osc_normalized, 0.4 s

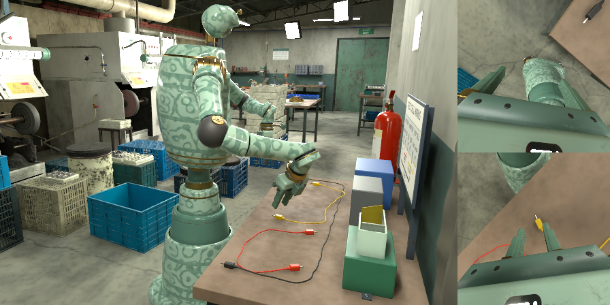R 295 -397 68, -27 37 -89, 81 58 0, 36. L 321 177 97, 0 0 -100, 0 -100 0, 110. Base. Camera 89 -1508 510, 3 97 -23, 100 -3 0

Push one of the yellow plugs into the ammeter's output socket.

[0.025, 0.058, -0.019, 0.048, 0.035, 0.290, 0.35, 0.000, 0.000, 0.000, 0.000, 0.000, 0.000, -1.00, 0.000, 0.000, 0.000]
